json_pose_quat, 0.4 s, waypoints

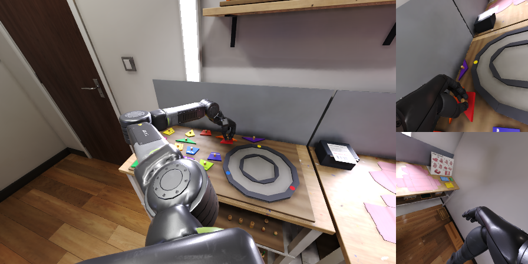R 313 -385 552, 0 0 -100, 100 0 0, 96, tips 15 -12 123, 21 106 124, 4 106 125, -13 107 122, -28 104 102. L 277 667 86, 0 0 -100, -96 -28 0, 4, tips 15 -39 125, 24 -56 125, 6 -60 126, -10 -41 63, -21 -39 57. Base. Head 79 36. Camera 32 87 581, 12 80 -59, 98 -19 -5
{"right": {"position": [0.313, -0.385, 0.552], "rotation": [0.001, 0.707, 0.707, 0.001], "gripper": 0.096, "thumb": [0.015, -0.012, 0.123], "index": [0.021, 0.106, 0.124], "middle": [0.004, 0.106, 0.125], "ring": [-0.013, 0.107, 0.122], "little": [-0.028, 0.104, 0.102]}, "left": {"position": [0.277, 0.667, 0.086], "rotation": [0.001, 0.800, -0.600, -0.002], "gripper": 0.004, "thumb": [0.015, -0.039, 0.125], "index": [0.024, -0.056, 0.125], "middle": [0.006, -0.060, 0.126], "ring": [-0.010, -0.041, 0.063], "little": [-0.021, -0.039, 0.057]}, "base": [0.000, 0.000, 0.000], "head": [1.381, 0.622]}

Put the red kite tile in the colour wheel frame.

{"left": {"position": [0.304, 0.615, 0.086], "rotation": [0.008, 0.919, -0.395, -0.005], "gripper": 0.000, "thumb": [0.015, -0.043, 0.123], "index": [0.023, -0.055, 0.125], "middle": [0.006, -0.057, 0.125]}}
